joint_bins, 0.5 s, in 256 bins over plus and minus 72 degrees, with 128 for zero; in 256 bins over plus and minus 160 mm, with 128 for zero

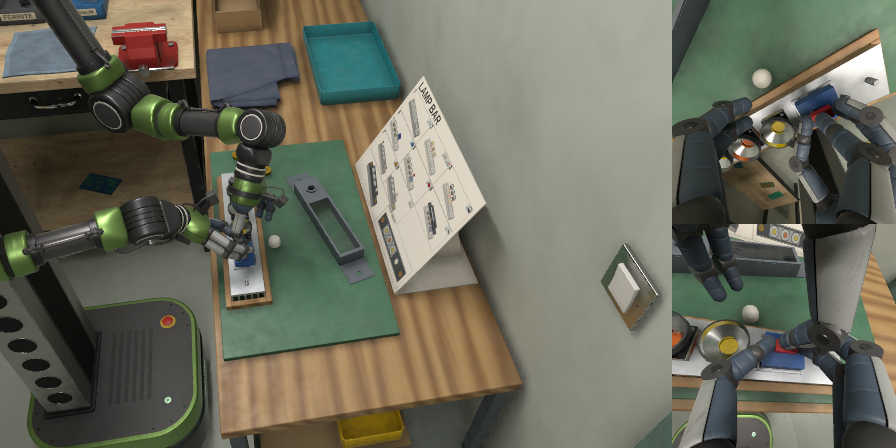R joints -13 -31 121 32 -49 58, 424 -136 87, 79 -10 -61, 11 -95 29, 26, tips 0 -17 145, 12 31 147, -12 21 147. L joints -34 18 86 39 -103 97, 453 -103 99, 2 3 -100, -59 -81 -3, 69, tips 0 44 145, 12 -43 146, -12 -43 147. Torso joints 702. Base. Camera 446 -962 1058, 14 65 -74, 98 -18 3

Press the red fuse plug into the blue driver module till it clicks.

128 128 127 128 128 127 21 128 128 128 128 128 128 128 128 128 128 127 126 127 131 126 140 128 128 128 128 128 128 128 128 128 128 128 128 128
